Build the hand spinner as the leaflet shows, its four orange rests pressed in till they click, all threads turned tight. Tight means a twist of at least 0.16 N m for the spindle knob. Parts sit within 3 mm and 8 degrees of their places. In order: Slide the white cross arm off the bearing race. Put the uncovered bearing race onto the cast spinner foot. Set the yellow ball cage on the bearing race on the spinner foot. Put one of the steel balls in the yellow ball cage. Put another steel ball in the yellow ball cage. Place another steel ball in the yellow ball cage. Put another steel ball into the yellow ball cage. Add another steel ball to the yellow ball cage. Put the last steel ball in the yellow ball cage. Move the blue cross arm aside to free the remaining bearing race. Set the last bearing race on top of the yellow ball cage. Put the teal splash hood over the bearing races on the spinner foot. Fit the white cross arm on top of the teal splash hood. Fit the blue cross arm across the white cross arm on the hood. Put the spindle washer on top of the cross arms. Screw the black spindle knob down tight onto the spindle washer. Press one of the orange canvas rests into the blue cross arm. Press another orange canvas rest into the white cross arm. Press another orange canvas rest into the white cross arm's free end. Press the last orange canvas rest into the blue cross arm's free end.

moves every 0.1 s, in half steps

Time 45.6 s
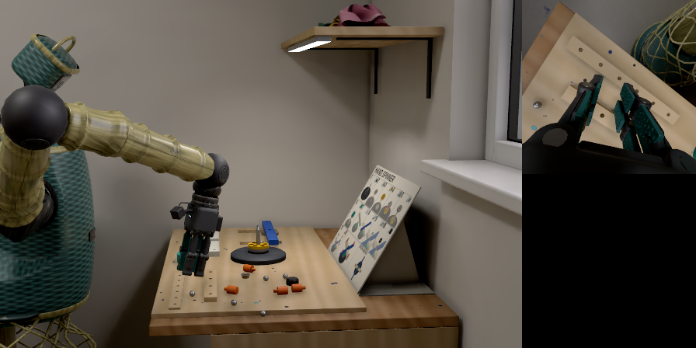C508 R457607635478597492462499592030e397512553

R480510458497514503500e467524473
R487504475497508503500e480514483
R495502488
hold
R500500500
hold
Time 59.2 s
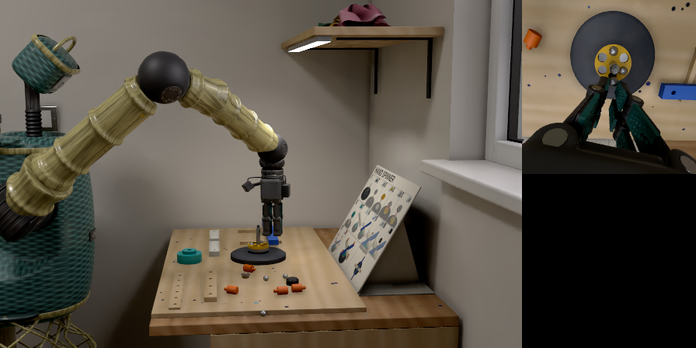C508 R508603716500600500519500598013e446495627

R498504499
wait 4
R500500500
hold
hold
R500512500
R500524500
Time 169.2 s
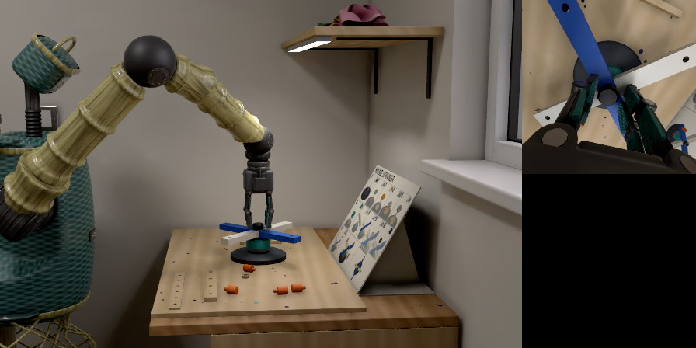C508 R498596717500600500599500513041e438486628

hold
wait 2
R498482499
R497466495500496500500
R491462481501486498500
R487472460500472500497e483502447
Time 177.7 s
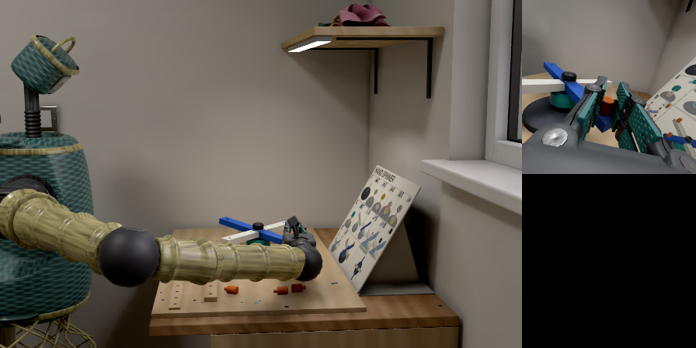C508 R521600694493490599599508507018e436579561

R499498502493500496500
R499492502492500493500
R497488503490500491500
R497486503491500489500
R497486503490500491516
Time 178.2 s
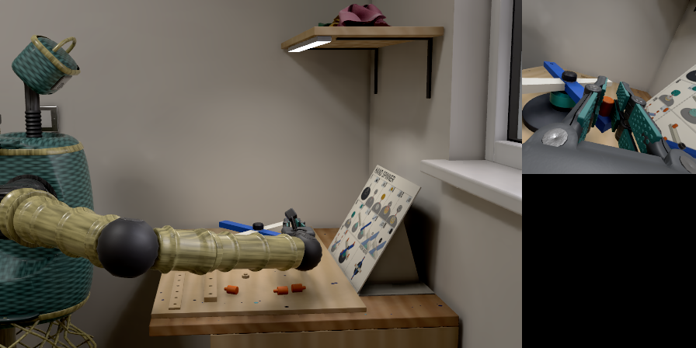C508 R521597695493498600600501507018e436575561

R499490502494500494500
R499496502
hold
hold
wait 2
R500480500e497498497
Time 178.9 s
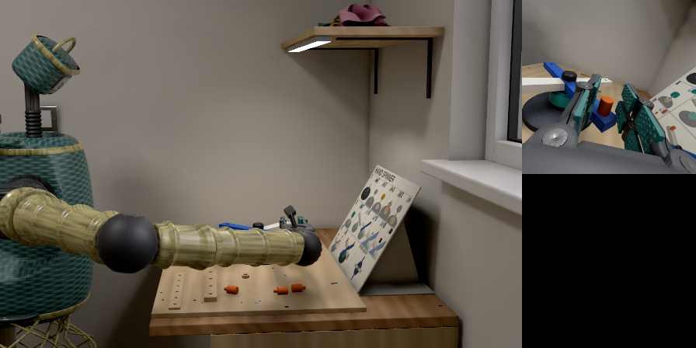C508 R521596695493500600600500507034e436573561

R499460497497498501500e495480496
R498454487488488498500e503454505
R500460475478476497500e515436519
R501484463467464492500e525428533
R500512452459456489500e537436547
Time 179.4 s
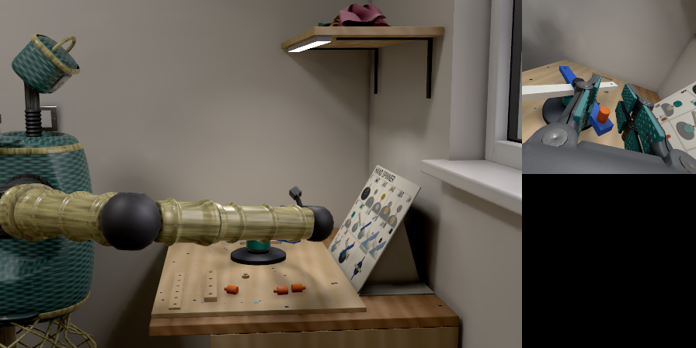C508 R521587691481511598598500519034e438561564

R502524446456454486500e541440555
R502526446457454482500e541448557
R502524446459452477500
R503524444462452475500
R505524445463452472500
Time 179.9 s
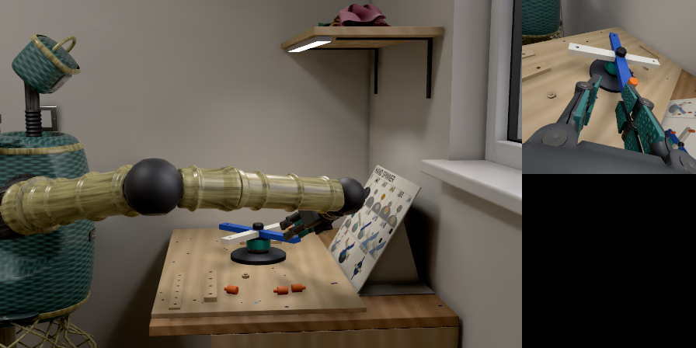C508 R521593676450549572582499558034e447547577

R502526446466452468500
R502524446468452467500e511466531
R505522445472452464500e503470518
R507524444475452461500e494468506
R507524444477450459500e483472493
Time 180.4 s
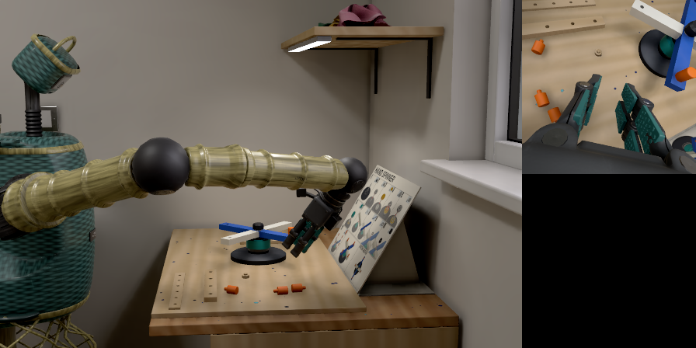C508 R522600660450582527546499589034e449538583

R505524445482450459500
R507522445487452456500
R507520445491452455500
R507520445495454456500
R506520454497458461500e451508443
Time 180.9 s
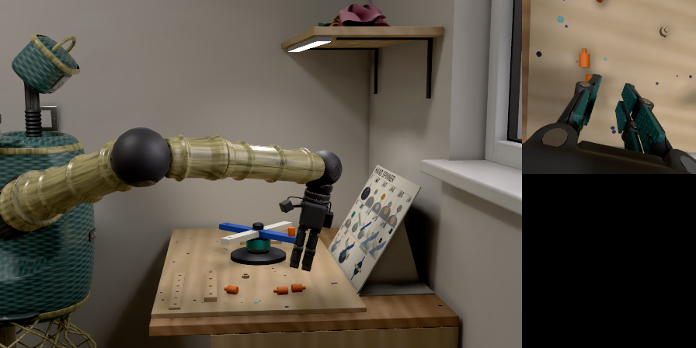C508 R524606645481598501503499600034e439534574

R506514462500466466500e456516446
R504510474501476475500
R502506486500484485500
R502502494500492494500
R501500498
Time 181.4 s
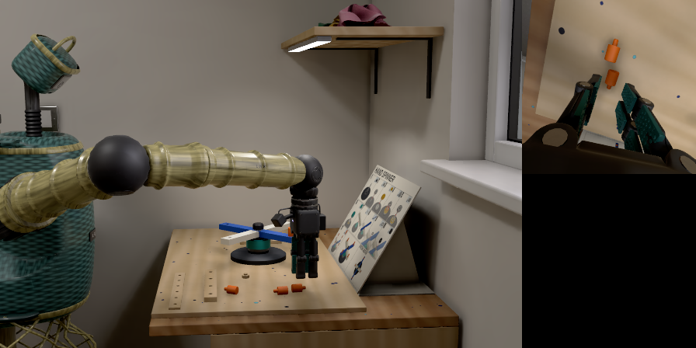C508 R525609639500600500482500598034e432536565

hold
hold
R497512501
R497524501
R498534499
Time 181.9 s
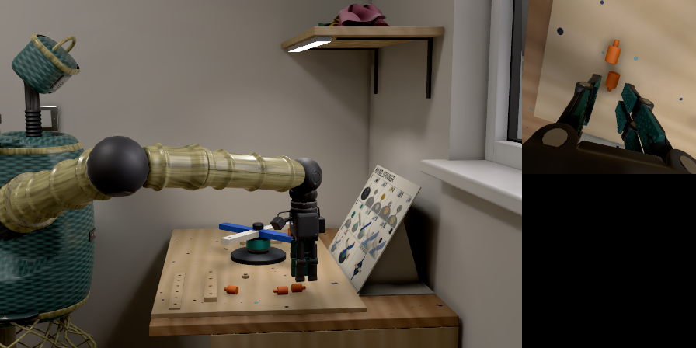C508 R525612639500600500482500598034e432537565

R498536499
R497528501
R497516501e501514496
R499508502
hold
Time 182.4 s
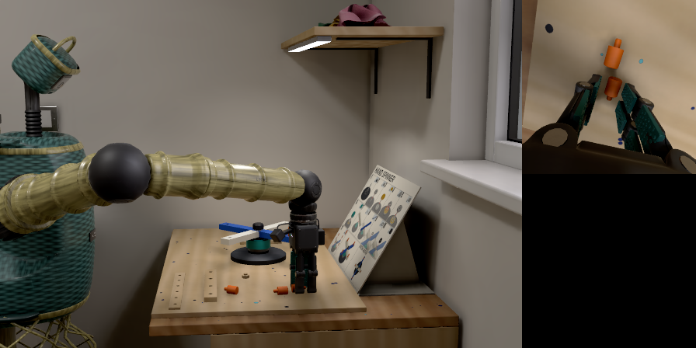C508 R524618638500600500482500598034e433540564

hold
R499498502500500500477
hold
R500498500
hold
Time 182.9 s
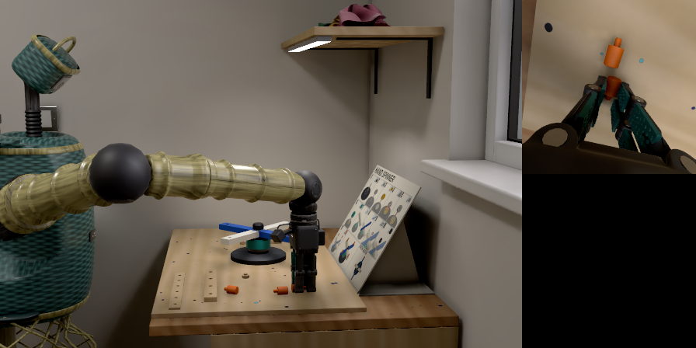C508 R524618639500600500482500598018e433540564

hold
R499500502500500500492
hold
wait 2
R506484502
R514474502
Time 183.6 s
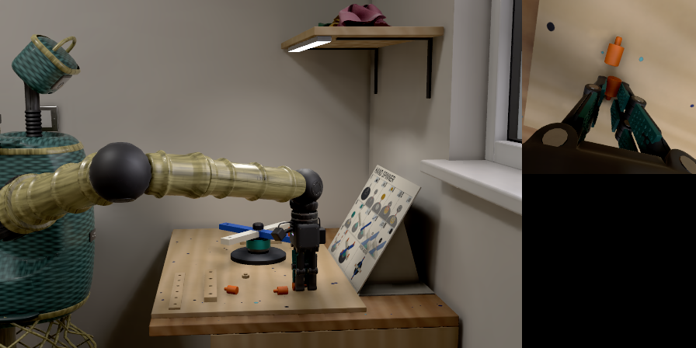C508 R525616639500600500482500598018e433539565

R531480508
R543500509
R533514508
R513518504
R502510501e501512496
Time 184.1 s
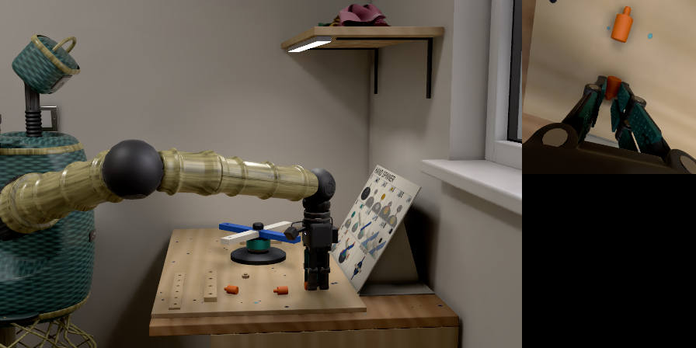C508 R532618640500600500482500598018e438539570

R499504502501500498517
hold
hold
hold
hold
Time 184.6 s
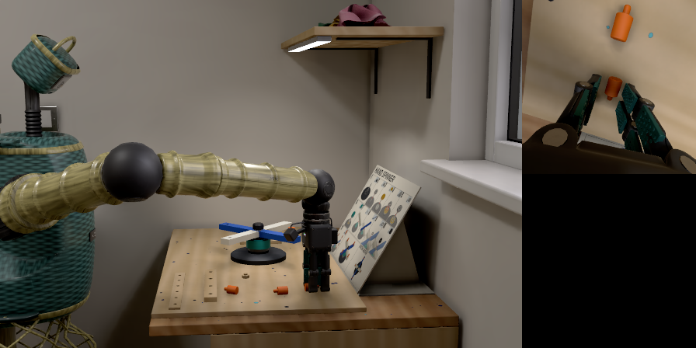C508 R532618640500600500482500598035e438540569

hold
R496484499
R488468498
R471462497500498500500
R459466496
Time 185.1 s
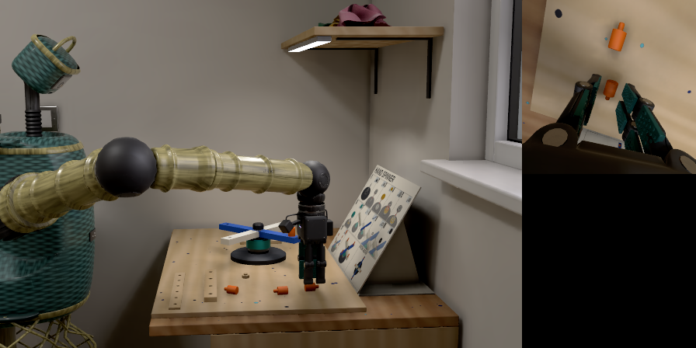C508 R529613640500600500482500598035e435537568

R464478495
R478486497e487500488
R490494499
hold
hold
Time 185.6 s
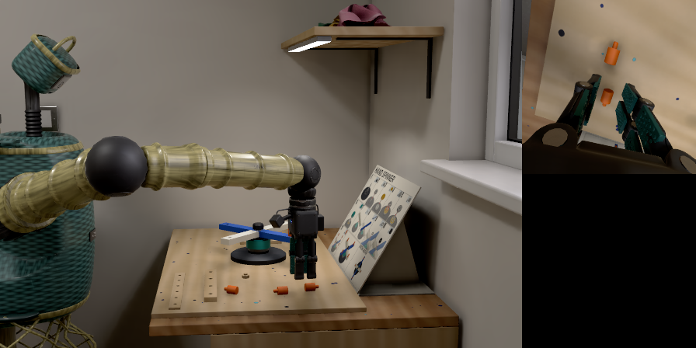C508 R524609639500600500482500598035e431536564

hold
R499512502
R499524502
R500532500
R500534500
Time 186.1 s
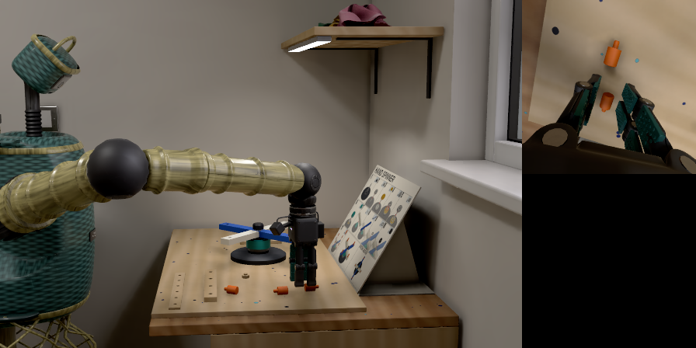C508 R524614639500600500482500598035e432538564

R499526502
R499516502
hold
R500502500
R500500500500500500476
